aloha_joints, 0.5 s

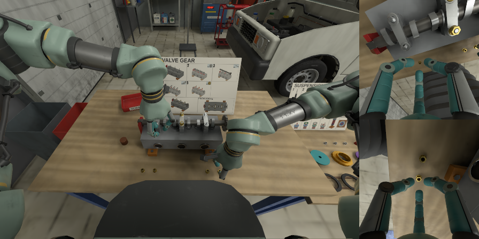R joints 98 38 -120 140 -130 82 -79, 318 -168 892, 0 0 -100, 93 -36 0, 24, tips 0 -20 147, 17 10 147, -18 10 146. L joints 112 25 -108 117 -102 88 -18, 411 75 1025, 1 0 -100, 18 -98 0, 24, tips 0 20 147, 17 -10 146, -17 -10 147. Torso joints 385. Base. Head 0 48. Camera 105 -1 1417, 67 0 -74, 0 -100 0
[1.959, 0.430, -1.877, 2.041, -1.774, 1.544, -0.322, 0.17, 0.000, 0.020, 0.147, 0.017, -0.010, 0.146, -0.017, -0.010, 0.147, 1.715, 0.671, -2.100, 2.447, -2.264, 1.434, -1.385, 0.17, 0.000, -0.020, 0.147, 0.017, 0.010, 0.147, -0.018, 0.010, 0.146, 0.385, 0.000, 0.000, 0.000, -0.002, 0.836]

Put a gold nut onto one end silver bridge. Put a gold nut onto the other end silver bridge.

[1.818, 0.588, -1.832, 2.302, -1.984, 1.609, 0.998, 0.17, 0.000, 0.020, 0.147, 0.017, -0.011, 0.147, -0.018, -0.010, 0.147, 1.715, 0.671, -2.100, 2.446, -2.263, 1.434, -1.386, 0.17, 0.000, -0.020, 0.147, 0.018, 0.009, 0.147, -0.017, 0.011, 0.146, 0.385, 0.000, 0.000, 0.000, -0.003, 0.834]
